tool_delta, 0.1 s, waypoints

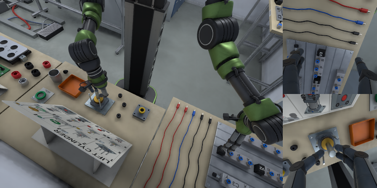R -149 607 413, -16 98 13, -78 -21 59, 27, tips 0 -23 145, 12 21 146, -12 22 146. L 435 586 224, 0 100 0, 36 0 93, 126, tips 0 75 145, 12 -74 147, -12 -74 147. Base. Camera 726, 9 82 56, 99 -10 0

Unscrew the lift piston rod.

R502499499502486573501t500500500i500501500m500499500 L500501500 B500500500
